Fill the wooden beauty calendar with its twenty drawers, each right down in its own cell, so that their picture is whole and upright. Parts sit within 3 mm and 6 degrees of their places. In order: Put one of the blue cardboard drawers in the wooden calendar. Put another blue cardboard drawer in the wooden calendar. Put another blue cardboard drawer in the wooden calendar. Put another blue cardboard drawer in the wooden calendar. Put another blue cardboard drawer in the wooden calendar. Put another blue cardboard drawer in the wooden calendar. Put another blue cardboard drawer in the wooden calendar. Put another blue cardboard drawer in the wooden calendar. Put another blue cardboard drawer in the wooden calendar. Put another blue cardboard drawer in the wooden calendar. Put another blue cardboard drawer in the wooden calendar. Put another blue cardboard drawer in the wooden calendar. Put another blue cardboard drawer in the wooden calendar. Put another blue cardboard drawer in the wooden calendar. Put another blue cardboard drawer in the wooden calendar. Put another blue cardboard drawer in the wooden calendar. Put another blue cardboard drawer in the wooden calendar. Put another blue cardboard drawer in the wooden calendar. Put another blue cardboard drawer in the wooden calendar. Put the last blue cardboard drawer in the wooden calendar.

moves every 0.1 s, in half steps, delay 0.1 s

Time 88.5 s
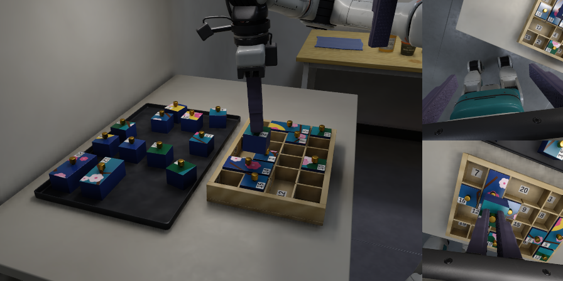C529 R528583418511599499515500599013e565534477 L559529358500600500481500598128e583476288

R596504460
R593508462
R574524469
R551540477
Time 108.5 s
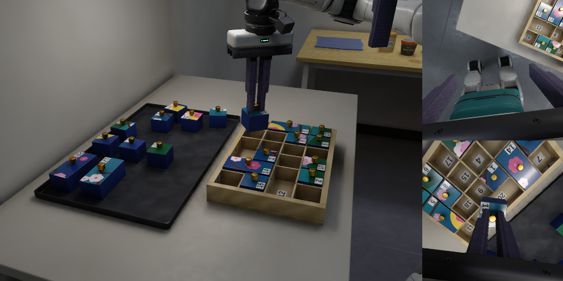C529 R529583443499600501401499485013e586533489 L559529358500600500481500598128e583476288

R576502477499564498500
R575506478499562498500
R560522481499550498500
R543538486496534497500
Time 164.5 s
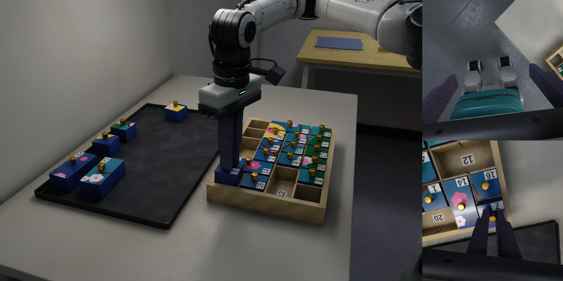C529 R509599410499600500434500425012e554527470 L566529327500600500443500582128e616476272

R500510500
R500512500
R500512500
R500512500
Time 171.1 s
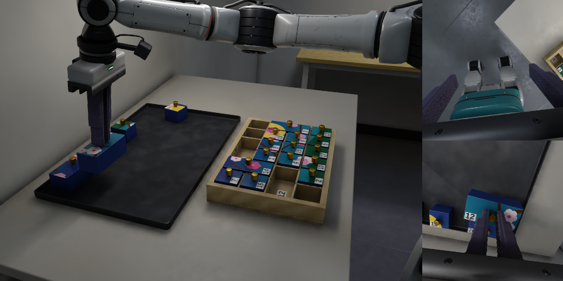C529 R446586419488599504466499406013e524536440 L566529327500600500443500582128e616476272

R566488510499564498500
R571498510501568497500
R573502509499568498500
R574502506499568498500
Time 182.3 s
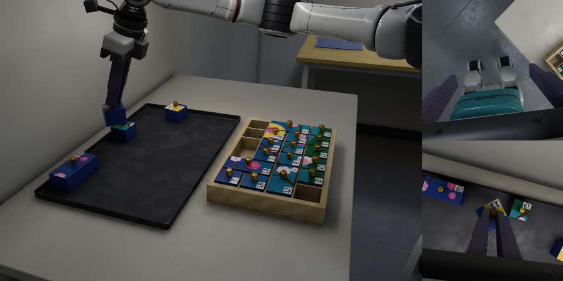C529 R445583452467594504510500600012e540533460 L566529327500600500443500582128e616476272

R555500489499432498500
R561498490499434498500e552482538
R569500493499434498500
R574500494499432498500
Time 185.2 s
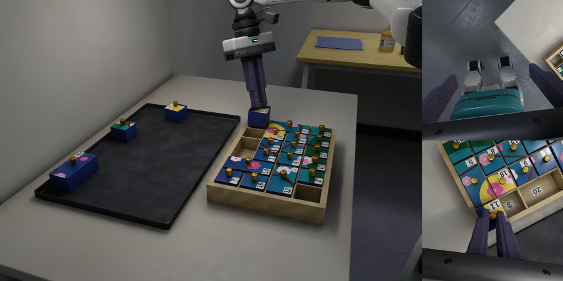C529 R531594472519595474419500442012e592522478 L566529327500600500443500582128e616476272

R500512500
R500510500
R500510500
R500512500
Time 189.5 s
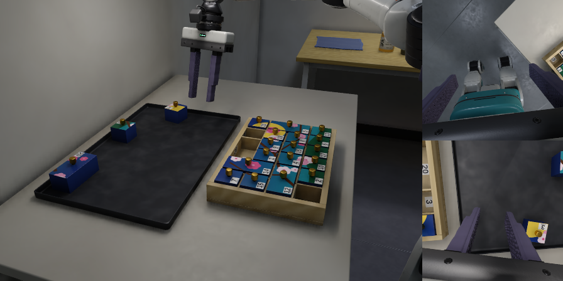C529 R490592483486597482422500563044e572521476 L566529327500600500443500582128e616476272

R454500541504568495500
R459500542504568495500
R465502541504568495500
R469500539503568496500
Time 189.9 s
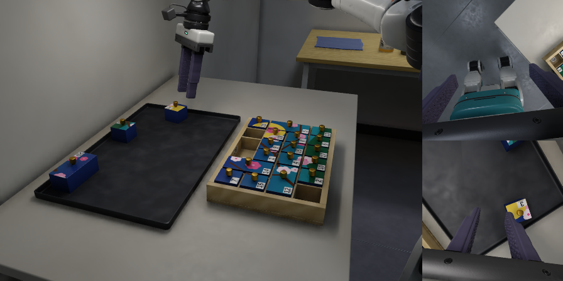C529 R481592492484598493464500593044e563522473 L566529327500600500443500582128e616476272

R471500536503568496500
R477500533502568495500
R480502531502566495500
R484506525500560496500
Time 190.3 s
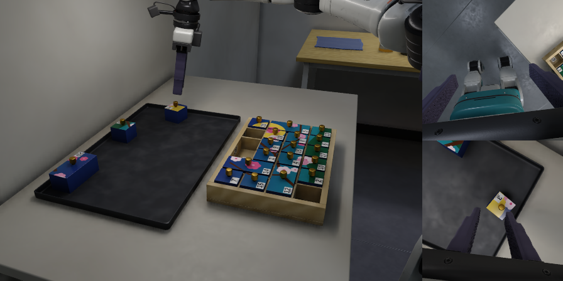C529 R476592499486599502514500599044e554525469 L566529327500600500443500582128e616476272

R487510518500552496500
R493520513501534497500
R497528506500518500500
R499520503
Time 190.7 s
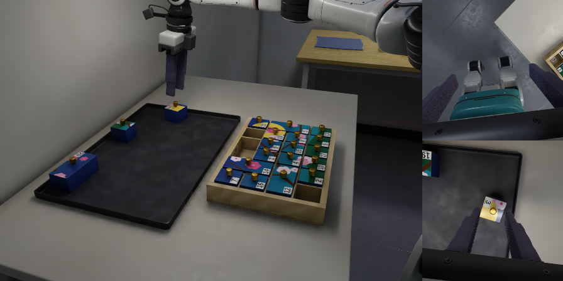C529 R474596502489599505541500591044e549528467 L566529327500600500443500582128e616476272

R498506501500502500500
hold
R499500498
hold
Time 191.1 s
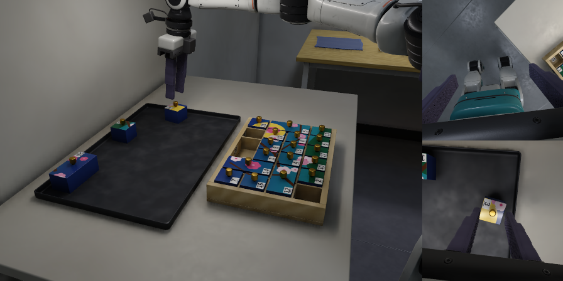C529 R474597502489599505541500591044e549528466 L566529327500600500443500582128e616476272

hold
R501518502500500500488
R503534501
R502538499
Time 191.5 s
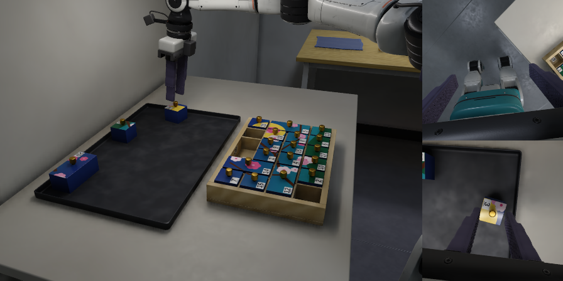C529 R474601502489599505541500591044e549528466 L566529327500600500443500582128e616476272

R500532500501500502500
R500520500
hold
hold
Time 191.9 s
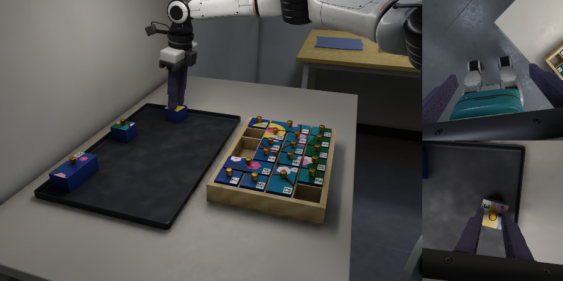C529 R474605502489599505542500591032e549528467 L566529327500600500443500582128e616476272

R500500500500500500468
hold
hold
hold
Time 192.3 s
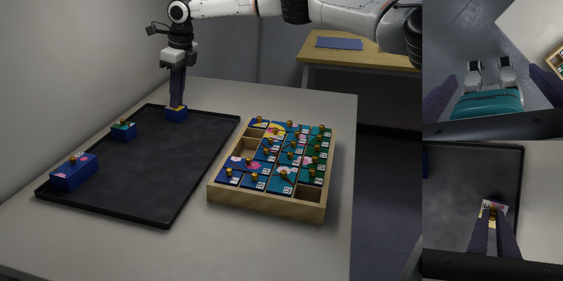C529 R474605502489599506542500591013e549528467 L566529327500600500443500582128e616476272

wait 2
R499482498
R498462496499498498500
R501434497
R505416493498492501500
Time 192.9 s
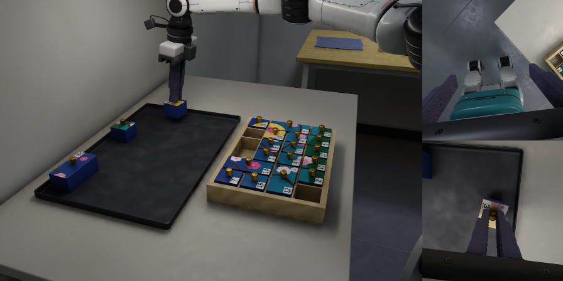C529 R474597502489599505541500591013e549528467 L566529327500600500443500582128e616476272

R519418481498476501500
R534436466500458500500
R547464452500446500500e569470531
R557486445499438498500
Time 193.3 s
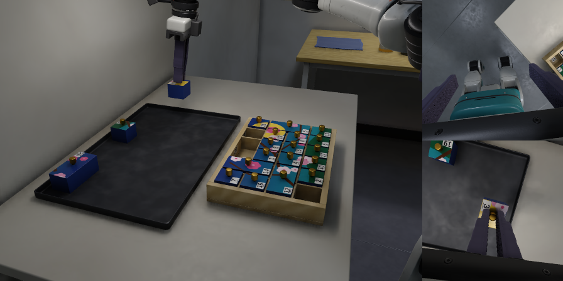C529 R480583495488599503514499599013e561521472 L566529327500600500443500582128e616476272

R562498442497436499500
R564502441497434499500
R564502441497434499500
R566500442499434498500
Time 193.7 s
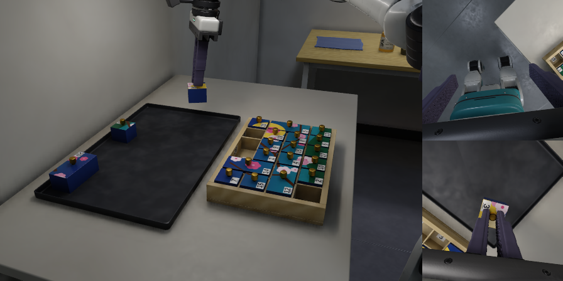C529 R494583482488599496466499594013e577517476 L566529327500600500443500582128e616476272

R568500445499434498500
R571502446497436499500
R572502448496436497500
R572500448499436498500
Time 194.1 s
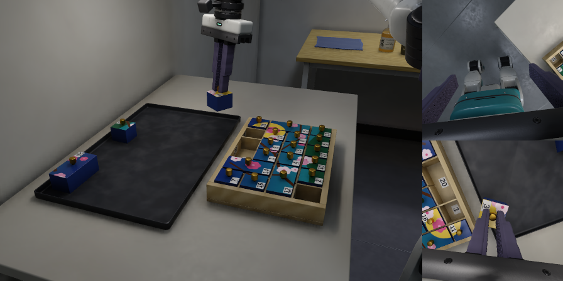C529 R509583471492599491425500567013e590517477 L566529327500600500443500582128e616476272

R574502452499436498500
R572506457499438498500
R556520465497450499500
R540536477497466499500
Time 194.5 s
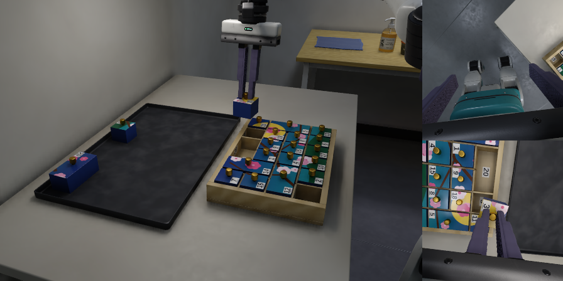C529 R524585461496599488404500528013e601518477 L566529327500600500443500582128e616476272

R521544489499482498500
R507538496
R499522498
hold
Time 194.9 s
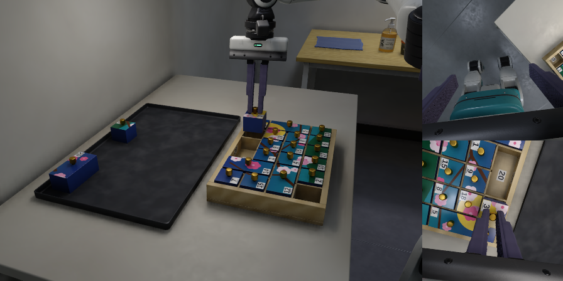C529 R526592460498599488402501520013e602520477 L566529327500600500443500582128e616476272

R500500500
hold
R501500502
R501504502e503506501
R501508502501500502500e503510501
R500512500
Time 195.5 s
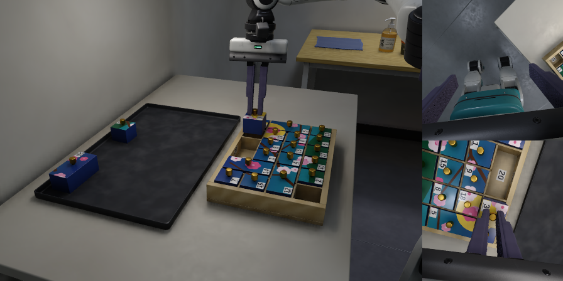C529 R526593460498599488402500521013e603521477 L566529327500600500443500582128e616476272

R500512500
R500510500
R500510500
R500512500
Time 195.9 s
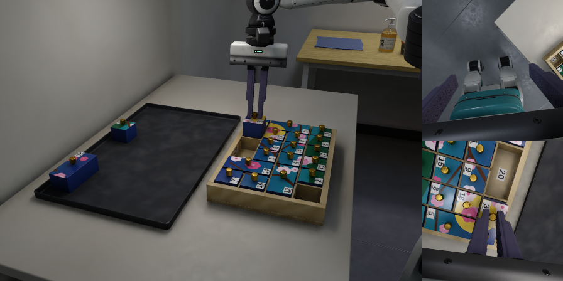C529 R527596460497599488402500521013e603521477 L566529327500600500443500582128e616476272

R500512500
R500510500
R500510500
R500510500
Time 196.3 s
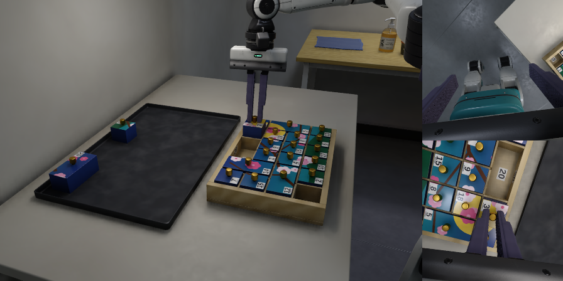C529 R527598460497599488402500521013e602522478 L566529327500600500443500582128e616476272

R500510500
R500510500
R500512500
R500512500
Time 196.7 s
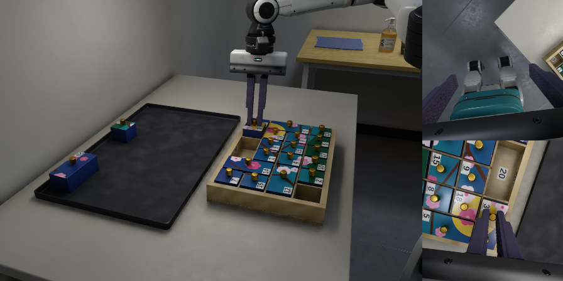C529 R527601460497599488402500520013e602522478 L566529327500600500443500582128e616476272

R500510500
R500510500
R500510500
R500510500
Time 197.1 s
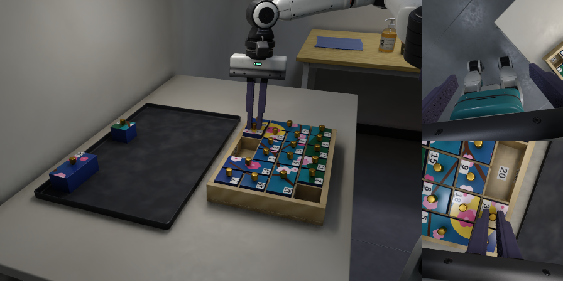C529 R527603460497599488402500520013e602522478 L566529327500600500443500582128e616476272

hold
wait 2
R500500500
hold
hold
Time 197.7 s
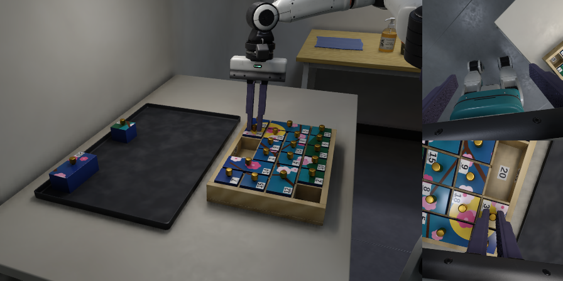C529 R527604460497599488402500520013e602522478 L566529327500600500443500582128e616476272

hold
R500500500500500500519
hold
hold
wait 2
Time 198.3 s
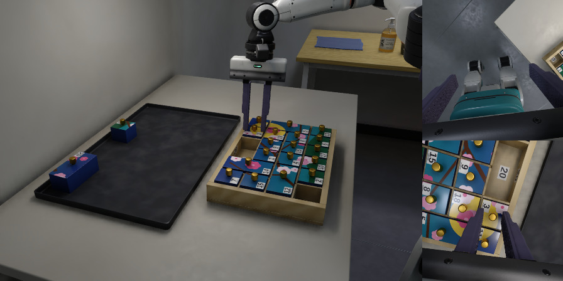C529 R527604460497599488402500520032e602522478 L566529327500600500443500582128e616476272

R500488500
R497470499500502500500
R490452498500506500500
R478442498498512501512
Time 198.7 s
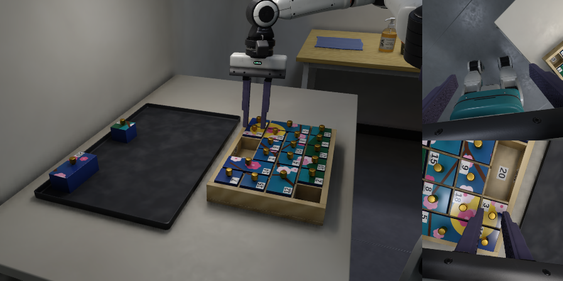C529 R526599460497599488402500522032e602521478 L566529327500600500443500582128e616476272

R458454498496520500500
R439474496496530500500
R427490496496534502500
R426498497495536503500
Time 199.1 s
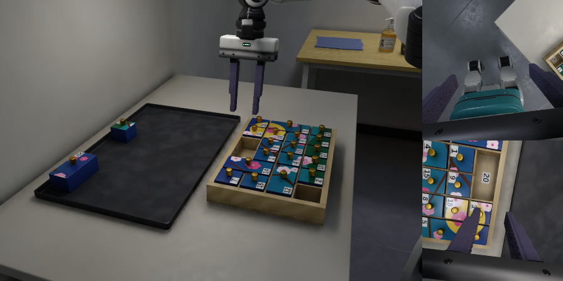C529 R516591459494599486408500539044e592520478 L566529327500600500443500582128e616476272

R425500499495536503500
R424500502496536505500
R422500503497534504500
R423500505497534504500
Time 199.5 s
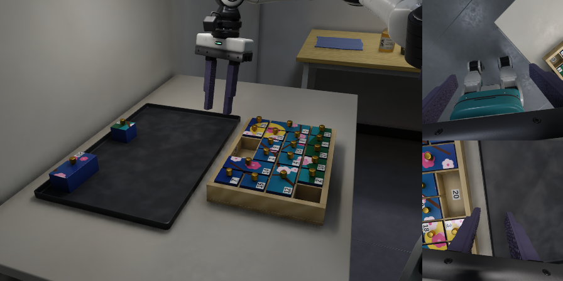C529 R499591459488598485421500562044e580521477 L566529327500600500443500582128e616476272

R422500507496536505500
R422498510497536506500
R422498512498536505500
R422500512498536505500
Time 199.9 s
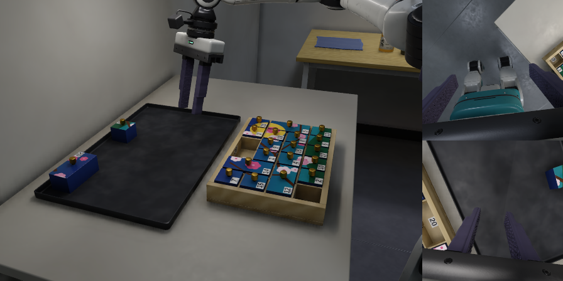C529 R482590461482597486441500581044e568523475 L566529327500600500443500582128e616476272

R422500515498534505500
R423500516498534505500
R424500518499536507500
R424500523499536507500
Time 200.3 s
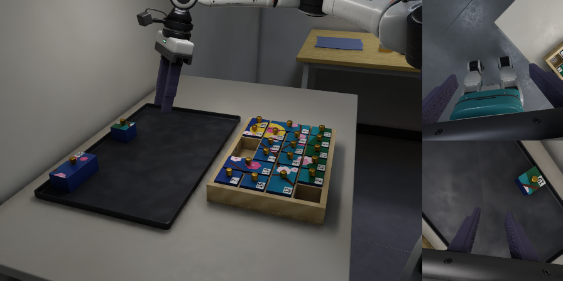C529 R465591464476597490464501593044e555527470 L566529327500600500443500582128e616476272

R425498524501534506500
R426500526501534506500
R430506526501534506500
R438514524501532506500
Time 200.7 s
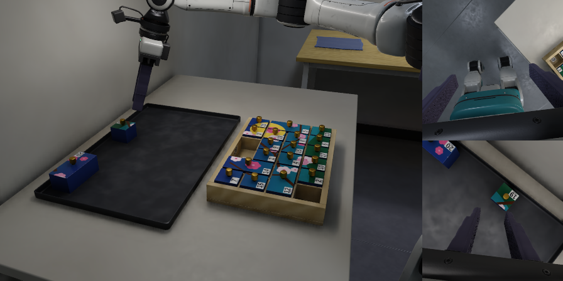C529 R449591470470595496490501599044e542532462 L566529327500600500443500582128e616476272

R457522516501522506500
R479528511502510504500
R492520506
hold
